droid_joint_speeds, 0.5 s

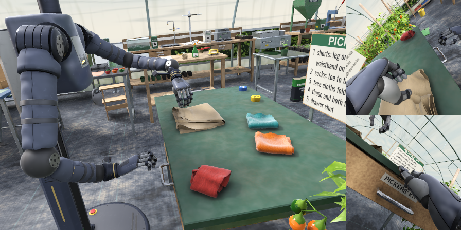R joints -7 30 -71 81 -100 -76 131, 329 -143 745, 80 1 -60, 60 1 80, 0, tips 65 96 80, 23 80 105, 5 84 111, -14 78 106, -32 69 91. L joints 49 43 -65 93 97 -50 -51, 512 94 930, 4 -21 -98, -17 96 -21, 27, tips 15 -26 124, 21 -67 125, 4 -68 125, -13 -68 122, -28 -70 109. Torso joints 785. Base. Camera 356 -960 1317, 10 92 -38, 99 -14 -9

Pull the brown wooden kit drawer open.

[0.09, -0.15, -0.01, -0.34, -0.08, -0.06, 0.20, 1.00, 0.000, 0.000, 0.000, 0.000, 0.000, 0.000, 0.000, 0.000, 0.000, 0.000, 0.000, 0.000, 0.000, 0.000, 0.000, 0.00, 0.00, 0.00, 0.00, 0.00, 0.00, 0.00, 0.73, 0.000, 0.000, 0.000, 0.000, 0.000, 0.000, 0.000, 0.000, 0.000, 0.000, 0.000, 0.000, 0.000, 0.000, 0.000, 0.000, 0.000, 0.000, 0.000]
